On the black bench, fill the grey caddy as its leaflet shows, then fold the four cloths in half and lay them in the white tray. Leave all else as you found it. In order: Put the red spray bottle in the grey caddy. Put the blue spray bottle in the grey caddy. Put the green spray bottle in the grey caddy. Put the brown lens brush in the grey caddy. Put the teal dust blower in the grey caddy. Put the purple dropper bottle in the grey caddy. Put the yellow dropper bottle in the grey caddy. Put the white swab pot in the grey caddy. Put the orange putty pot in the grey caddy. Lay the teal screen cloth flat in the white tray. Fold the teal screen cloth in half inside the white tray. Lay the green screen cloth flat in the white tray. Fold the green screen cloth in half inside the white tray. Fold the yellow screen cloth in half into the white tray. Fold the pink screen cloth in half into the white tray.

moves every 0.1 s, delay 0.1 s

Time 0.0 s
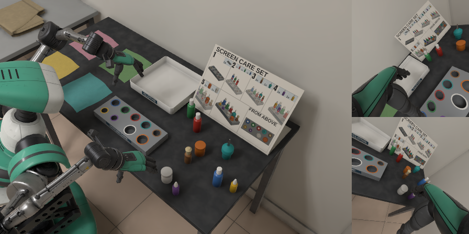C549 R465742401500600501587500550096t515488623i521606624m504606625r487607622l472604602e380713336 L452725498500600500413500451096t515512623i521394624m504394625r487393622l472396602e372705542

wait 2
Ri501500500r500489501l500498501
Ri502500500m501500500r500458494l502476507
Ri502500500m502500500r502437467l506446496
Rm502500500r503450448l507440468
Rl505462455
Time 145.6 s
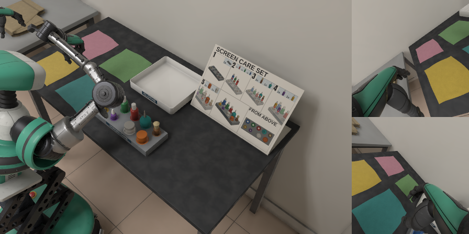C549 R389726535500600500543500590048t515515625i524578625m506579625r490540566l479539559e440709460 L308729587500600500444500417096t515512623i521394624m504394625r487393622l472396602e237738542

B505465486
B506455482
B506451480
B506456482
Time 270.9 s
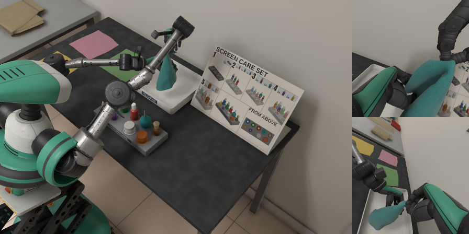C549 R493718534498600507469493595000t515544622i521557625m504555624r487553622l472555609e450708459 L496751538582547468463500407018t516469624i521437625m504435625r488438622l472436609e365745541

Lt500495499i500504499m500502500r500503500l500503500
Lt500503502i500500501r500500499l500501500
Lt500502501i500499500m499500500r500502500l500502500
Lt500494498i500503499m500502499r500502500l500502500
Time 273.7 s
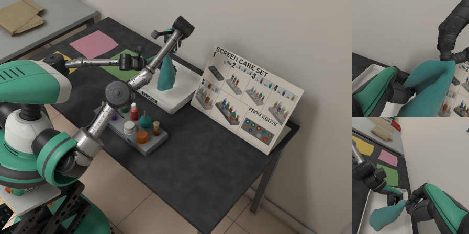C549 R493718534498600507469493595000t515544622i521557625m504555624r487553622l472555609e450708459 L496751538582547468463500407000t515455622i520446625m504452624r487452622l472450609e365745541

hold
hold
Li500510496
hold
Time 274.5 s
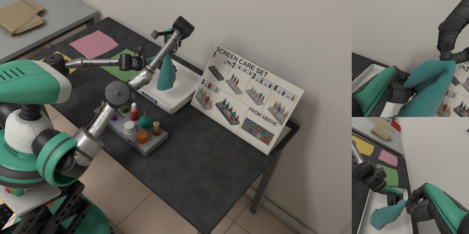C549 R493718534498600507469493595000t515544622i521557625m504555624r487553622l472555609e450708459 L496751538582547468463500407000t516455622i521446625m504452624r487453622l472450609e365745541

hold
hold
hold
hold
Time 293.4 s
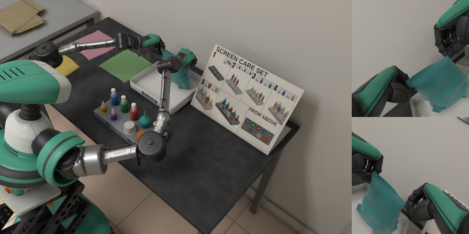C549 R508742542519589541545455577000t515545622i521557625m504555624r487553622l472555609e479736422 L482747568541589521429545446000t516453622i521445626m504452624r487453622l472450609e360730542

R490509488498500501500 L490508488498500501500e491501506
R490510488498500501500 L490509489498500502500e491501505
R490509489498500502500 L490508489498500502500
R490509489497500503500 L490507488498500502500
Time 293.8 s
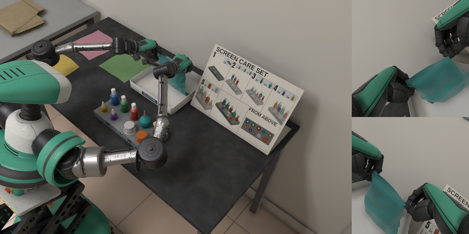C549 R504746537517590539546458578000t515545622i521557625m504555624r487553622l472555609e480737417 L478751563539590518428543445000t516453622i521445626m504452624r487453622l472450609e356730544

R490508489497500503500 L489507488497500502500
R490507489497499502500 L489506488497500503500
R490506489497499502500 L489506487497501503500
R490506488497500503500 L489505487497501502500
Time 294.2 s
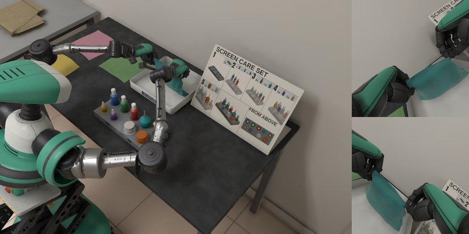C549 R499750532514593535547463580000t515545622i521557625m504555624r487553622l472555609e480738413 L473755557536592515427538443000t516453622i521445626m504452624r487453622l472450609e353730546

R490506489 L488505488497500502500
R490506489498500502500e499498491 L489505487498500503500e494496502
R490506489497500503500 L489506487498500503500
R490506488497500503500 L489505487497500503500
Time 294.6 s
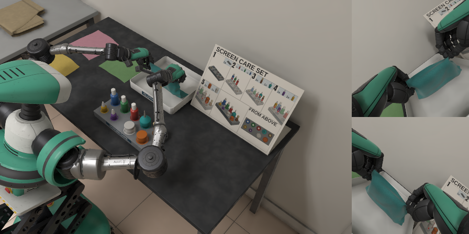C549 R495753527511594532548467581000t515545622i521557625m504555624r487553622l472555609e480739409 L468757552533594511426533442000t516453622i521445626m504452624r487453622l472450609e350730548

R490507489497500502500 L489505488497500503500
R492505491497500502500 L491504490498500502500
R494503493 L494503492498500501500
L497502496
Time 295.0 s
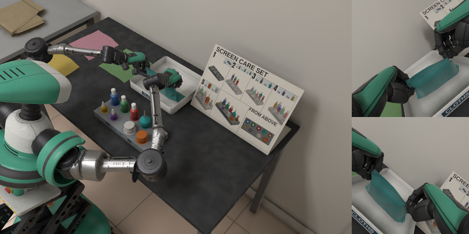C549 R491756523508595529549471582000t515545622i521557625m504555624r487553622l472555609e479739406 L464759547530595508425529441000t516453622i521445626m504452624r487453622l472450609e347730549

hold
R500500500
hold
hold
hold
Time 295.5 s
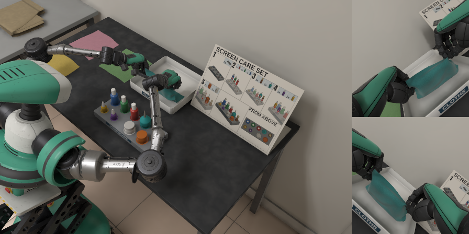C549 R490756522507596528550473582000t515545622i521557625m504555624r487553622l472555609e479739405 L463760546529595507425528440000t516453622i521445626m504452624r487453622l472450609e347730549

hold
hold
hold
hold
hold
hold
L499499500
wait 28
R501501501 L500501500500500501500
R502504502499500501500 L501503501
R504507503 L502506503499500501500
R505509504499500501500 L503508504
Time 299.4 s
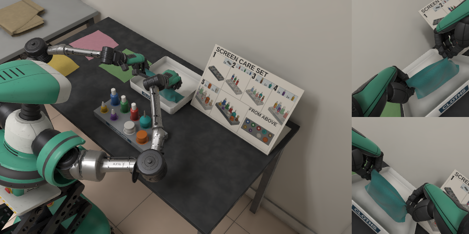C549 R491757522506596527550473583000t515545622i521557625m504555624r487553622l472555609e479739406 L463761546528596507424527440000t516453622i521445626m504452624r487453622l472450609e347730549

R505510505 L503509504499500500500
R505510505499500501500 L502508504499500501500
R505509505 L502508504
R506509505499500501500 L503507504499500501500
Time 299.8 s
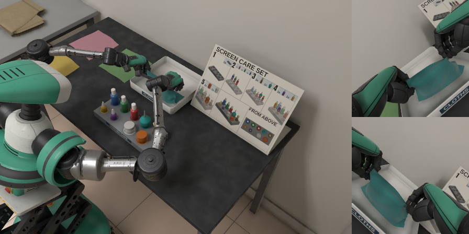C549 R493762524505597525550476583000t515545622i521557625m504555624r487553622l472555609e480740407 L464765548527596505424525440000t516453622i521445626m504452624r487453622l472450609e348732549

R506509505499500501500 L503507504499500501500
R506509506498500501500 L503506505498500501500e503500499
R506509506498500501500 L503507504498500501500
R506509506498500502500 L503506505498500501500
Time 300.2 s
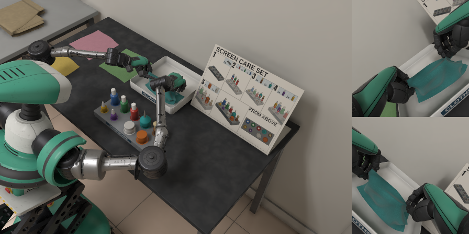C549 R495765526503597524550478584000t515545622i521557625m504555624r487553622l472555609e480741410 L465768549526597503423522440000t516453622i521445626m504452624r487453622l472450609e350734549

R506508506e500498507 L504506504498500502500
R506507506499500501500 L504506504
R506507506498500501500 L504506504498500501500
R505509506498500502500 L503506505498500501500
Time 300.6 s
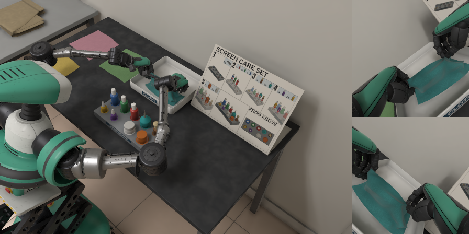C549 R498770530501598521551481584000t515545622i521557625m504555624r487553622l472555609e480741414 L467771551523597501423519439000t516453622i521445626m504452624r487453622l472450609e352735548

R506508506 L504506505498500502500
R506506506499501501500 L504506505
R505505505498501501500 L504505505499500501500
R504506505 L503504505499500501500
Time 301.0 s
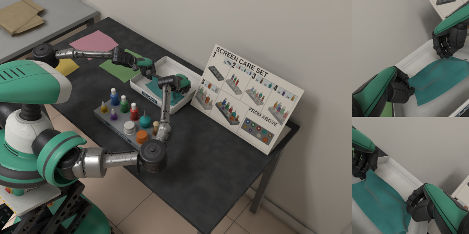C549 R500773532499598519552485584000t515545622i521557625m504555624r487553622l472555609e480742417 L469774553521598498423516439000t516453622i521445626m504452624r487453622l472450609e354736547

R504505504499500501500 L502504503
R503503503 L502503502
R502501501 L501501502499500500500
hold
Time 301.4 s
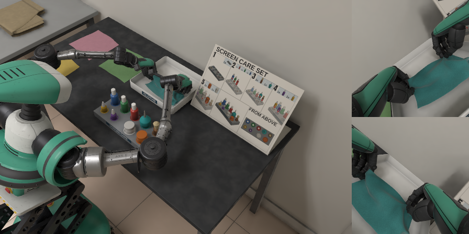C549 R502775534497598517552487585000t515545622i521557625m504555624r487553622l472555609e480742420 L470776555520598497422514439000t516453622i521445626m504452624r487453622l472450609e356737546

hold
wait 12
Rt502511495i499490497 Lt502488495i499510496m500503499r500499500
Rt501503499i500495499m501500500r500503500l500503500 Lt501497499i500505498m500498500r500495500l500495500
Rt501493502i500501500m500503501r500506500l500506500 Lt500508502i500499499m500492501r500490500l500493500
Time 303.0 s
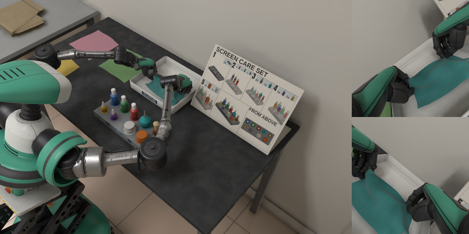C549 R502775534498598517552486584000t515545622i521557625m504555624r487553622l472555609e480743420 L470775555520598496422514438000t516453622i521445626m504452624r487453622l472450609e356738546

Rt500490502i500502500m500504501r500506500l500507500 Lt499513503i500497500m500491501r500493499l500491500
Rt500489502i500503500r500504500 Lt499514503m500492501r500492500l499492500
Rt500494502 Ll500495500
Rt500498501 Lt500503500i500499500
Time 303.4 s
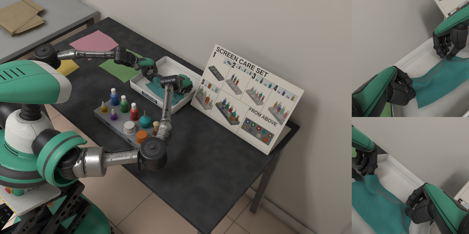C549 R502775534498598517552486584008t515536624i521559625m504559625r487559622l472561609e480743420 L470775555520598496422514438006t515464624i521442626m504443625r488443621l472441609e356738546

hold
Rt500497499i500503500m500504500r500504500l500503500 Lt500502500i500496500m500496500r500496500l500496500
hold
Rt500497500
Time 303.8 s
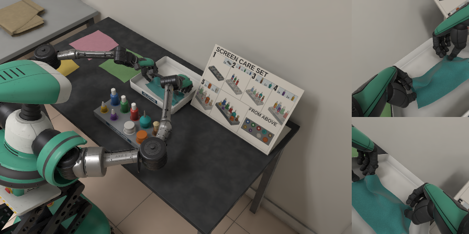C549 R502775534498598517552486584012t515533624i521560625m504560625r487560622l472563609e480743420 L470775555520598496422514438012t515467624i521440626m504440625r487439622l472438609e356738546

Rl500501500
Rt500497500i500503500m500502500r500503500l500503500 Lt500503500i500497500m500497500r500498500l501497500
Lr500498500
hold
hold
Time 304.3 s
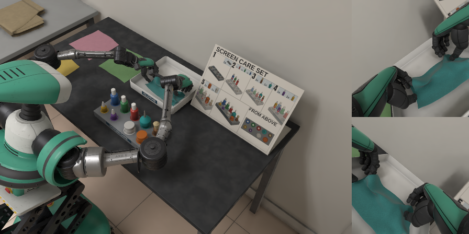C549 R502775534498598517552486584021t515529624i521565625m504564625r487565622l472567609e480743420 L470775555520598496422514438020t515471625i521435626m504435625r487435622l473433609e356738546

Rt500499500i500501500m500502500r500501500l500501500 Lt501502500i500499500m500499500r500499500l500499500
hold
Lr500499500
hold
R500499500l500501500 L500499500r500499500
R500498501 L501498501
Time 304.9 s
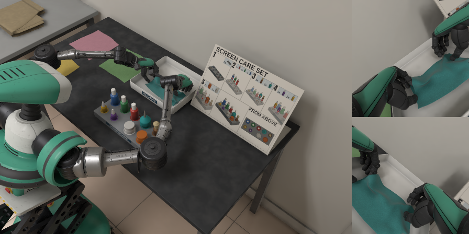C549 R502775534498598517552486584024t514528624i521566625m504567625r487567622l472568609e480743420 L470775555520598496422514438024t515473625i521434626m504434625r487433622l473431609e356738546

R501496501t501499500i500501500m500501500r500501500l500501500 L502497503t500501500i500499500m500499500r500499500l500499500
R502495501 L503497505
R502495501t500498500i500502500r500502500l500501500 L503496506i500499500m500498500r500499500l500498500
R501494501r500501500 L503496506m500499500
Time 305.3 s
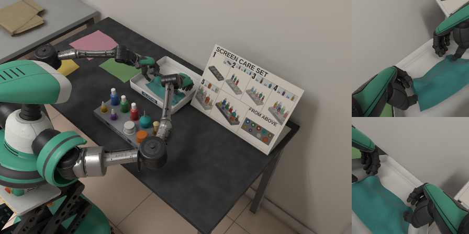C549 R502774534498598517552486584025t515527624i521567625m504567625r487568622l472569609e480742421 L471775557520598496422514438026t515474625i521433626m504433625r487432622l473431609e357737546

R501493501t500498500i500502500m500501500r500501500l500502500 L503494505t500502500i500498500m500498500r500498500l500498500
R500491501500499500500i500501500r500501500 L502492505m500499500
R499490501t500498500i500502500m500502500r500502500l500502500 L501489504501501500500t500502500i500498500m500498500r500498500l500498500
R498488502500499499500i500501500 L500487503
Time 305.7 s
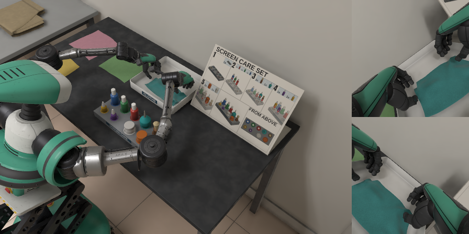C549 R503771535497598517551487585029t515525624i521569625m504568625r487569622l472571609e480741422 L472772559520598496422514439029t515475625i521431626m504431625r487430622l473429609e358737545

R497486502500498499500t500498500i500502500m500502500r500502500l500502500 L499486502500502500500t500502500i500498500m500498500r500498500l500498500
R496486501500498500500 L499485503e500491498
R495486501500498500500t500497500i500502500m500503500r500502500l500503500 L498484503501502501500t500503500i500498500m500498500r500498500l500498500
R493484501499498500500 L497482501
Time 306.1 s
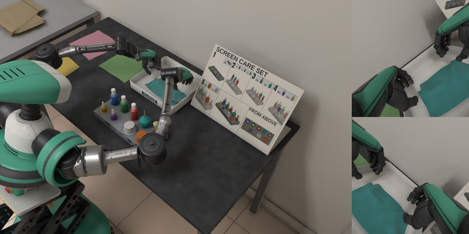C549 R501766536497598517549486586033t515523624i521571625m504571625r487571622l472573609e479740423 L472766560520598496421514441033t515477625i521429626m504429625r487428622l473427609e358735544

R491484500499498499500t500497500i500503500m500503500r500503500l500503500 L494483500501502501500t500503500i500497500m500497500r500497500l500497500
R488482501500497499500i500502500 L493482501502503501500
R487482500500497499500t500497500i500503500m500503500r500503500l501503500 L492481501502503502500t500503500i500497500m500497500r500497500l500497500
R487482500499497499500 L492481500502503502500
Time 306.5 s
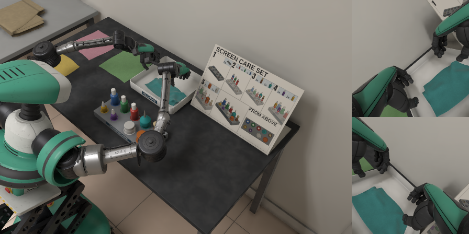C549 R497759536498599516546486588039t515520624i521574625m504574625r487574622l472576609e479737424 L470759561518598498418514444039t515480625i521426626m504426625r487425622l473424609e357731544

R488484500499498499500t500498500i500502500m500502500r500502500l500502500e498489501 L493482500502502501500t500502500i500498500m500498500r500498500l500498500
R490487500499498500500e498491502 L495486500501502501500
R494491500 L496491500501501501500
R498496500500499500500
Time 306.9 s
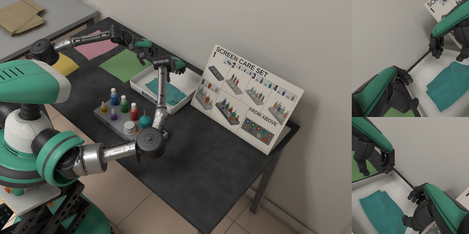C549 R493752536498599515543487590043t514518624i521576625m504576625r487577622l472579609e478734425 L467752561516599500416513447043t515482625i521424626m504424625r487423622l473422609e356728544

hold
R500500500
hold
Lt503499500i500497500
Lt526488499i501482499m500489502r500496500l500499500
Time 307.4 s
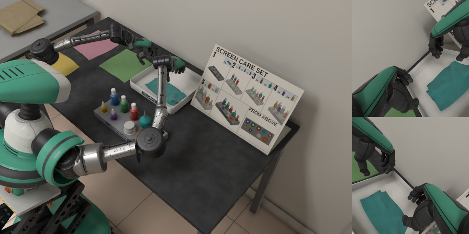C549 R493752536498599515542487590043t514518624i521576625m504576625r487577622l472579609e478734425 L467752561516599500416513447043t515482625i521424626m504424625r487423622l473421609e356728544

Lt548465488i503458490m500472502r499482501l497492499
Lt549445471i504448480m500440489r498462496l494482495
Lt523435457i504457476m501439478r496448484l490466484
Lt492445460i502479485m501461480r497459481l491465478
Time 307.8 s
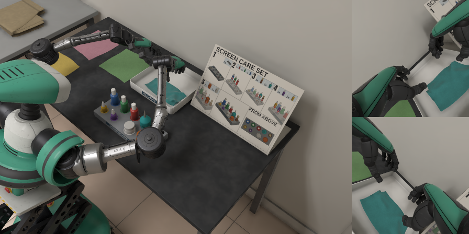C549 R493752536498599515542487590043t514518624i521576625m504576625r487577622l472579609e478734425 L467752561516599500416513447049t554461620i523393621m504403628r487411623l471416609e356728544

Lt488470477i501491492m501485488r498478486l494478483
Lt491490492i500497498m500495494r499490491l499494495
Lt499505504i494517514m499516510r500501500l500502502
Lt494519512i491550527m499562519r501535516l502518512
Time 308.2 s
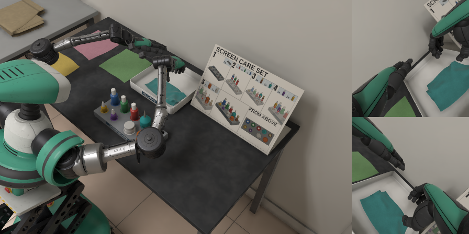C549 R493752536498599515542487590043t514518624i521576625m504576625r487577622l472579609e478734425 L467752561516599500416513447029t561399576i526361601m505351607r483362605l461380588e356728544

Lt485532512i492579522m501596491r505583505l509559511
Lt472541504i497568509m502582456r507590464l515575483
L500499500t471536494i500544497m500541453r505556449l513556459
Lt480524493i500513497m500510477r502516464l509520463
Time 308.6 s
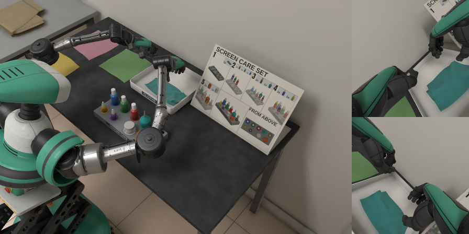C549 R493752536498599515542487590043t514518624i521576625m504576625r487577622l472579609e478734425 L467752561516599500416513447000t548422588i517425629m506433614r486425616l467423604e356728544

Lt490510496i500504499m501501493l503503485
Lt496503498i500503499m501500496r500500495l501500495
R499499499 L501501500t498502499
R499497498500499500500 L504504499501500499500i500502500
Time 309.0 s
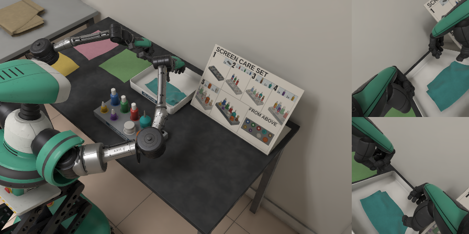C549 R493752536498599515542487590043t514518624i521576625m504576625r487577622l472579609e478734425 L467752561516599500416513447000t524452582i517449625m506456576r490460570l477462563e356727544

R499495497500498500500 L508508499502500498500t498502499l500500499
R499494496500497500500 L512513499503500497500i500501500
R499493495500496500500 L514515500503500496500
R499492494500496500500 L515516499504500496500
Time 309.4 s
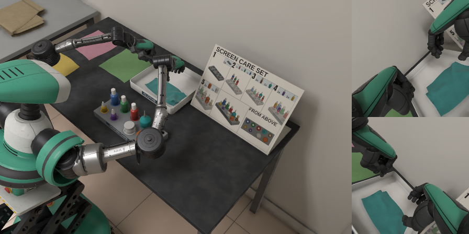C549 R492751535498599515540487591043t514518624i521576625m504576625r487577622l472579609e478733425 L470755561518598503417517447000t522455581i517452625m507456574r490460566l478461560e358729543

R499492494500497500500 L515516499504499496500
R499493494499496500500 L515516499504499496500
R499493494499496500500 L514516499503500496500
R499492494500496500500 L512516499503500496500
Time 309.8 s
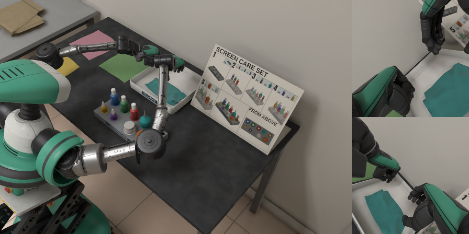C549 R492748533497599515535487593043t514518624i521576625m504576625r487577622l472579609e478733423 L477762561523597508418524448000t521455581i517452624m507456574r490460566l478461560e361733542

R498493495500497500500 L510515499503500497500
R498494496500497500500 L506513499e503503499
R499496497 L503513500
L501512500
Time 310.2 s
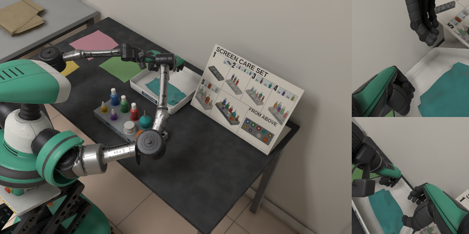C549 R492745531497599515530487595043t514518624i521576625m504576625r487577622l472579609e478733422 L482769561527596511419529449000t521455581i517452624m507456574r490460566l478461560e363736541

R500498500 L501512499
L500513499
L500512499
L500509500
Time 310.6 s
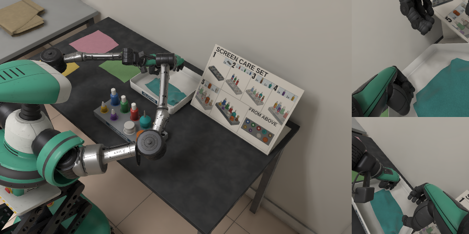C549 R492744530497599514529487595043t514518624i521576625m504576625r487577622l472579609e478733422 L482774561527596511419529449000t521455581i517452624m507456574r490460566l478461560e363738541

L500506500
L500505500
L500504500
hold
